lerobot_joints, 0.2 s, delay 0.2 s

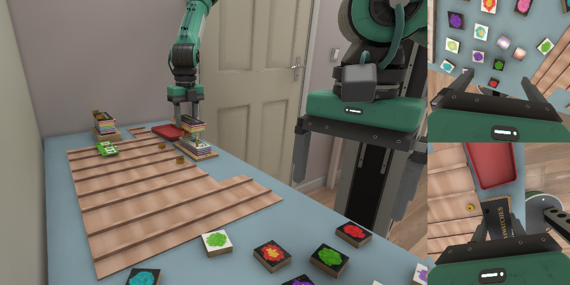R joints -13 77 -35 111 53 -53 -41, 308 -481 81, 0 -1 -100, -98 21 0, 48. L joints 38 23 -66 97 44 -94 62, 496 66 138, 0 0 -100, 0 -100 0, 110. Torso joints 870. Base. Camera 816 143 304, -67 -66 -34, -70 71 0
{"right_j1.pos": -13.3, "right_j2.pos": 76.8, "right_j3.pos": -34.8, "right_j4.pos": 111.3, "right_j5.pos": 53.1, "right_j6.pos": -53.3, "right_j7.pos": -41.2, "right_grip.pos": 44, "left_j1.pos": 38.2, "left_j2.pos": 22.8, "left_j3.pos": -65.6, "left_j4.pos": 97.3, "left_j5.pos": 43.6, "left_j6.pos": -94.0, "left_j7.pos": 62.2, "left_grip.pos": 100, "t1.pos": 870.0, "forward.pos": 0.0, "left.pos": 0.0, "turn_left.pos": 0.0}

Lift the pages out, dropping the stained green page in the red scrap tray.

{"right_j1.pos": -18.5, "right_j2.pos": 85.3, "right_j3.pos": -36.5, "right_j4.pos": 102.2, "right_j5.pos": 65.7, "right_j6.pos": -38.5, "right_j7.pos": -54.2, "right_grip.pos": 41, "left_j1.pos": 38.2, "left_j2.pos": 22.8, "left_j3.pos": -65.6, "left_j4.pos": 97.4, "left_j5.pos": 43.7, "left_j6.pos": -94.0, "left_j7.pos": 62.2, "left_grip.pos": 100, "t1.pos": 869.9, "forward.pos": 0.1, "left.pos": 0.1, "turn_left.pos": 0.0}
